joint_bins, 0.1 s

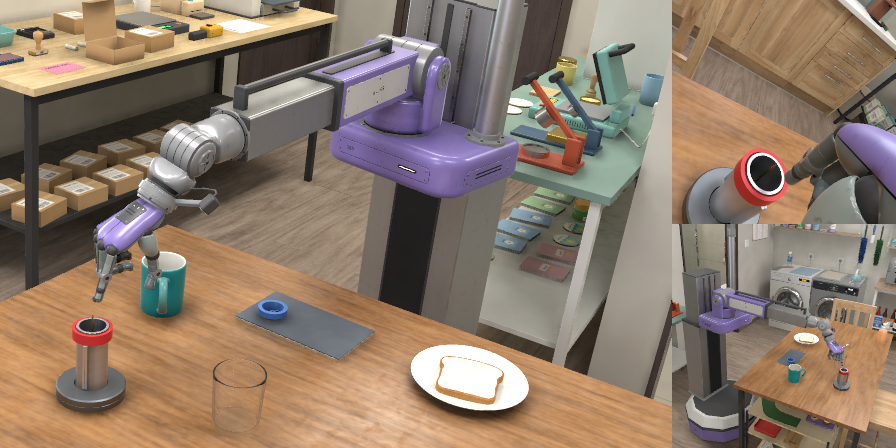R joints -8 89 246 -13 -54 23, 881 105 163, 0 0 -100, 99 -17 0, 45, tips 15 3 122, 15 91 122, 6 36 86, -8 31 75, -18 32 66. Torso joints 631. Base. Camera 1749 1118 868, -74 -54 -39, -63 77 12

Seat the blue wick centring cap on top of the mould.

124 126 112 116 121 155 124 128 128 128 128 128 128 128 128 128 128 128 129 128 129 132 128 128 128 128
